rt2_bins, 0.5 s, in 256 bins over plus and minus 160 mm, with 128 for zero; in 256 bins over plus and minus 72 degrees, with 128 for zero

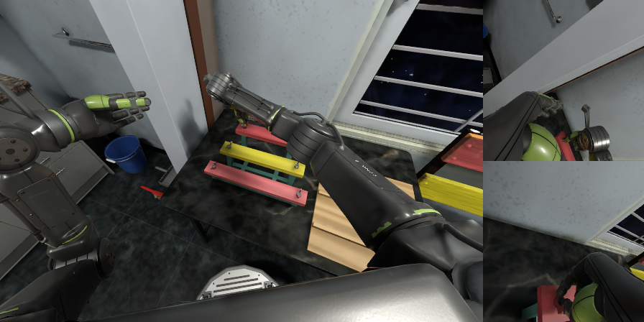R 648 -99 193, 2 1 -100, 51 -86 0, 0, tips 2 42 120, 18 54 123, 7 45 63, -10 43 56, -22 41 51. L 476 156 432, 36 -93 -11, -84 -37 40, 96, tips 15 12 123, 21 -106 124, 4 -106 125, -13 -107 122, -28 -104 102. Base. Head -8 52. Camera 100 -10 662, 61 -9 -79, -14 -99 0

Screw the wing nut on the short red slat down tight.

0 131 127 131 129 127 130 255 128 128 128 128 128 128 128 128 128 128 128 128 128 128 128 128 128 128 128 128 128 0 128 128 128 128 128 128 128 128 128 128 128 128 128 128 128 128 128 128 128 128
